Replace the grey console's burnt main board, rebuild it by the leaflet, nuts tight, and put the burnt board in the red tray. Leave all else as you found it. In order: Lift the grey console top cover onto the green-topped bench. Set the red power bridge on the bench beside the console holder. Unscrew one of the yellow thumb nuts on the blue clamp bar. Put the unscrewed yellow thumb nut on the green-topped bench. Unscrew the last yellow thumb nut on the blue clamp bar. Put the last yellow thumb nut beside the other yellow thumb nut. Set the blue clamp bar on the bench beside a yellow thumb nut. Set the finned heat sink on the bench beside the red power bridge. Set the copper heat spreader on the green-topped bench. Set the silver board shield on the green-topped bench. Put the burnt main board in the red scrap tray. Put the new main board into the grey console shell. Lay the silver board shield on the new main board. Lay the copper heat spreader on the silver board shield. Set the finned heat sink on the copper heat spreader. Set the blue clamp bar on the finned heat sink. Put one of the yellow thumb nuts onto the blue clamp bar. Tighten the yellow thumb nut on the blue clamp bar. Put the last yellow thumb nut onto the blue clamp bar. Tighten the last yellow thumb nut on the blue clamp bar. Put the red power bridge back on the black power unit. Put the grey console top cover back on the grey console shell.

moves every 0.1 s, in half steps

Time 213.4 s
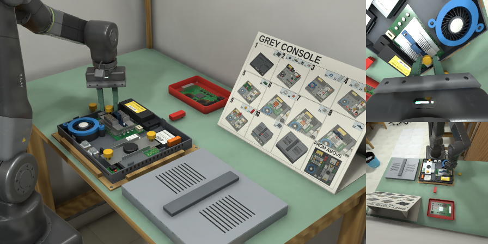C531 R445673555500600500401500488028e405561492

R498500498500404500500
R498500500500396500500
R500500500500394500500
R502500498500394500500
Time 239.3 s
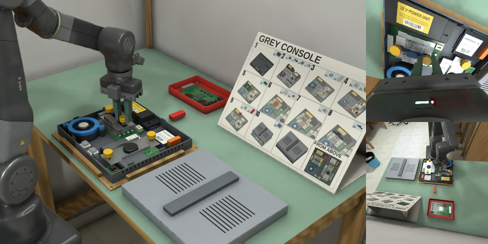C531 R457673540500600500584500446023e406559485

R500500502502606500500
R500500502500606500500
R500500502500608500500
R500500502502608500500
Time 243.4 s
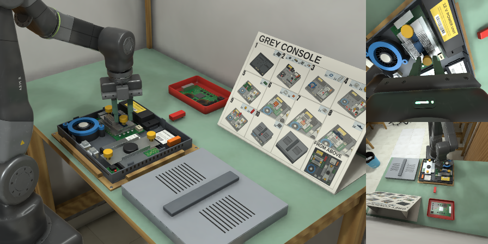C531 R457673540500600500595500532029e406559485

R500500500500394500500
R500500498500394500500
R500498498500394500500
R500498498500394500500
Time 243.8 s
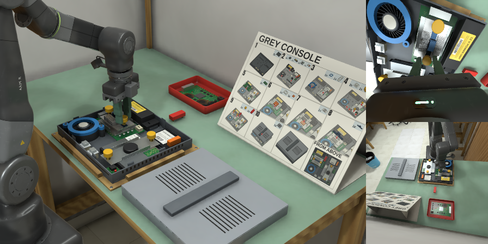C531 R457673540500600500541500591029e407559485

R500500500502394500500
R500500500502396500500
R500498498500396500500
R500498498500398500500
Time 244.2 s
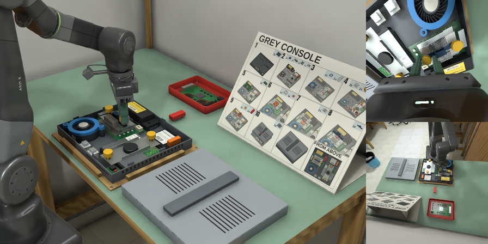C531 R457673540500600500463500593029e407559485

R498500500500416500500
R498500500500440500500
R500500498500468500500
hold
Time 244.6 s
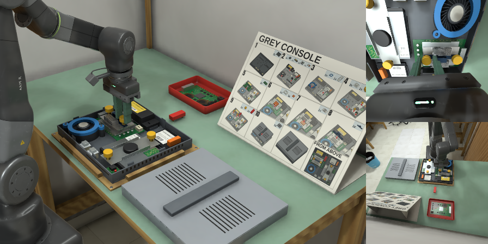C531 R457673540500600500431500572029e407559486

hold
R500498500502500500471
hold
hold
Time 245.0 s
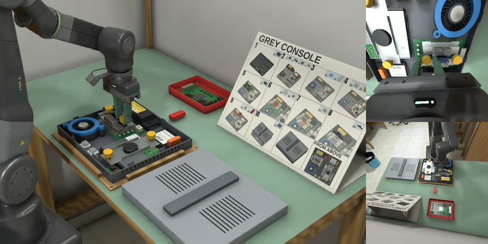C531 R457673540500600501431499572029e406559485

hold
R498500500
hold
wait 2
R498500500500524500500
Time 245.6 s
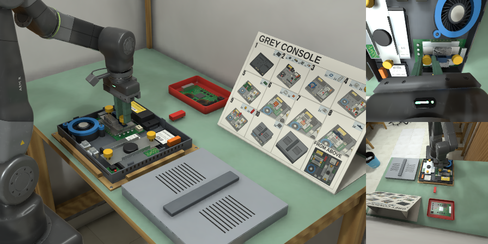C531 R457673540500600500432500574023e406559485

R498500500500550500500
R498500500500576500500
R498500500500596500500
R498500500500604500500
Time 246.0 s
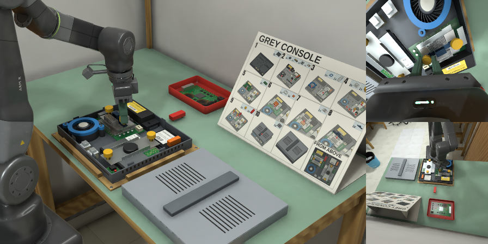C531 R457673540500600500488500599023e406559485

R498500500500608500500
R498500500500608500500
R498500500500608502500
R498500500500608502500
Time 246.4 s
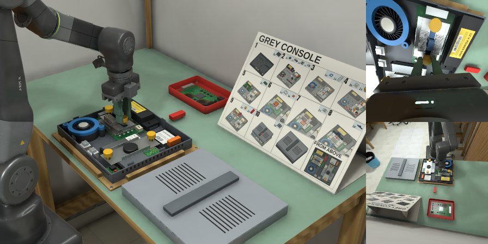C531 R457673540500600500565500576023e406559485

R498500500500606502500
R498500500500606502500
R498500500500608502500
R498500500500606502500
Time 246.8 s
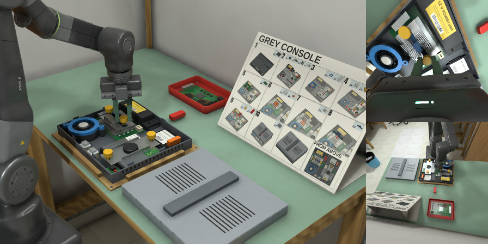C531 R457673540500600500600500505023e406559485

R498500500500606502500
R498500500500606502500
R498500500500606502500
R498500500500606502500
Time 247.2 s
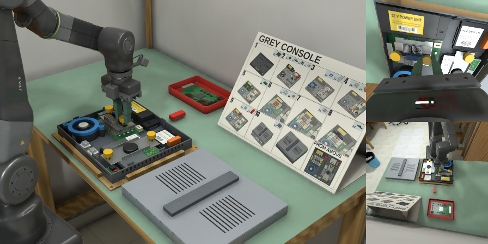C531 R457673540500600500572500431023e406559485

R498500500502606500500
R498500500502606500500
R498500500500606502500
R500500500502606502500
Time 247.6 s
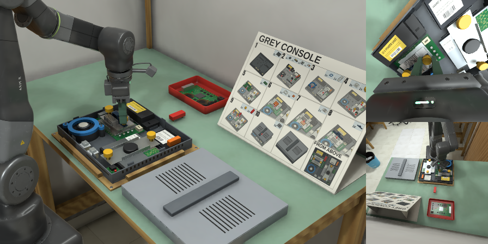C531 R457673540500600500499500400023e406559485

R500500500502606500500
R500500500500606500500
R498500500502606500500
R498500500502606500500
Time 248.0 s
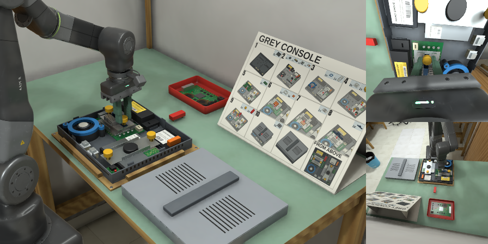C531 R457673540500600500426500433023e407559485

R498500500500606500500
R498500500500608500500
R498500500500604500500
R498500500500584500500
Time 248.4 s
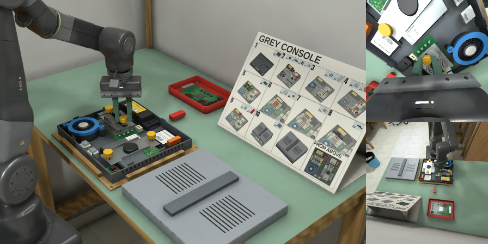C531 R457673540500600500400500505023e407559486

R498500500500558500510
R498500500500530500505
R498500500500510500500
hold
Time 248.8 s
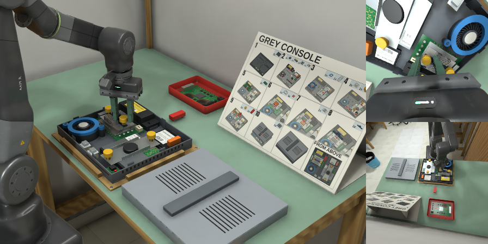C531 R457673540500600500403500525033e407559486

hold
hold
hold
hold
R500498498500478500500
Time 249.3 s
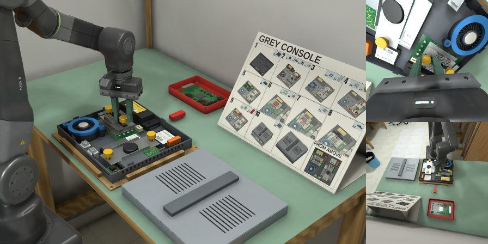C531 R457673540500600500403500523028e407559486

R500498498500450500500
R500500500500424500500
R500500500500406500500
R500500498502396500500
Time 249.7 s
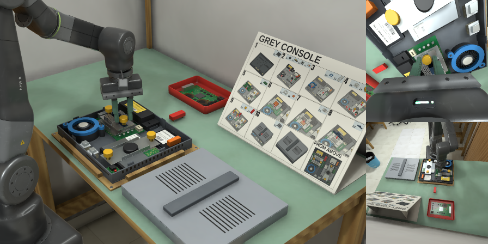C531 R457673540500600500408500462028e407559486

R500500498502394500500
R500498498500394500500
R500498500500394500500
R500500500500394500500
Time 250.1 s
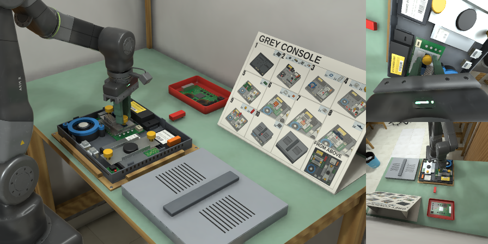C531 R457673540500600500465500406028e406559485

R500500500500394500500
R500500498500394500500
R500500498500394500500
R498498500500394500500
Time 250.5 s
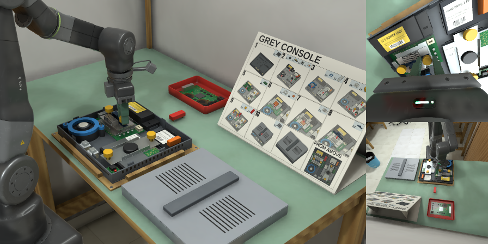C531 R457673540500600500545500410028e407559486

R498498500500394500500
R500500498500394500500
R500500498500394500500
R500500498500394500500
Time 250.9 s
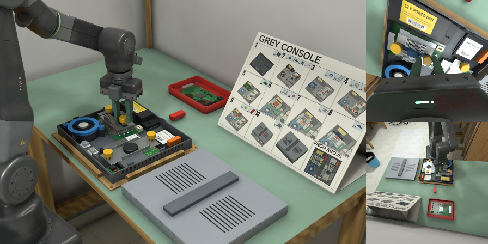C531 R457673540500600500596500471028e407559486

R500498500500394500500
R500498500500396500500
R500500500502396500500
R500500498502394500500
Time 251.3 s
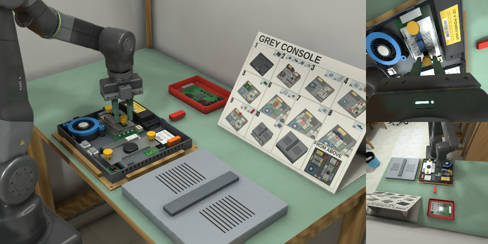C531 R457673540500600500587500550028e407559486

R500500498500394498500
R498500498500394498500
R498498500500394500500
R500498500500394500500
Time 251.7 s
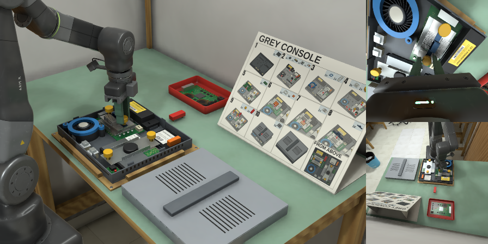C531 R457673540500600500523500597028e406559485

R500500500500394500500
R500500498500394500500
R500498498500398500500
R498500498500416500500
